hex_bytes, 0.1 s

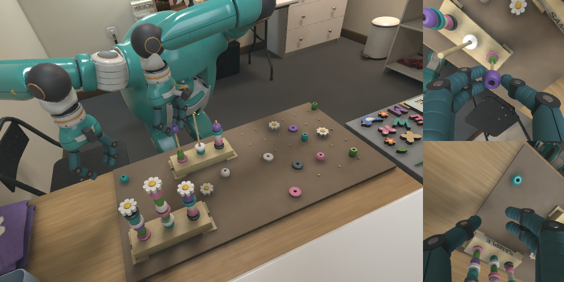R -329 426 432, 0 100 1, 51 -1 86, 33, tips 0 -26 146, 12 24 146, -12 25 147. L -155 410 545, 1 100 0, -52 0 -86, 19, tips 0 18 145, 12 -18 147, -12 -18 146. Base. Camera 581, -8 65 75, 99 12 0

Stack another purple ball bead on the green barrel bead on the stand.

800800800800800800BD18008008008008008008008008008017FF8D0800800800F7B800800800800800800800800800800800800
